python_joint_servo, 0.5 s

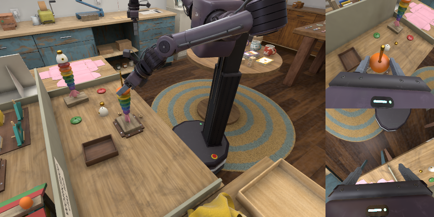R joints -35 138 50 109 -78 36 146, 459 -219 308, 1 -1 -100, -1 100 -1, 110. L joints 1 112 -15 124 -23 -2 -73, 524 339 217, 66 -24 -71, -34 -94 0, 59. Torso joints 722. Camera 434 1017 626, -10 -78 -61, -99 12 0
right.servo_j([-0.608, 2.408, 0.867, 1.899, -1.367, 0.627, 2.550])
right.gripper.move(0.110)
left.servo_j([0.022, 1.957, -0.260, 2.171, -0.405, -0.041, -1.278])
left.gripper.move(0.059)
torso.move(0.722)

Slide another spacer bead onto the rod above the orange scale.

right.servo_j([-0.609, 2.409, 0.867, 1.898, -1.367, 0.627, 2.551])
left.servo_j([0.027, 1.959, -0.265, 2.170, -0.404, -0.039, -1.279])
left.gripper.move(0.071)
